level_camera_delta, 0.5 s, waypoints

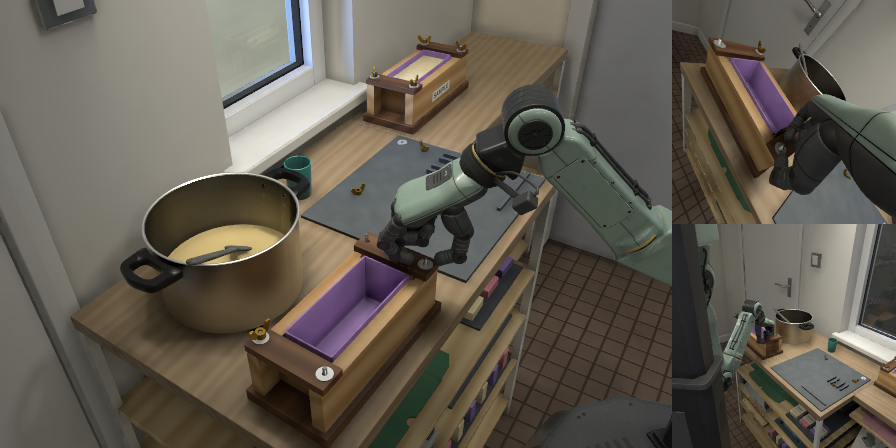R 104 594 693, 0 100 4, -99 -1 11, 15, tips 22 32 129, 23 79 131, 8 53 87, -13 48 77. Base. Camera 703, -3 60 80, 100 4 0

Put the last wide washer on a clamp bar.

R500490500499500500499t500501500i500501500m500500502r500500503 B500500500
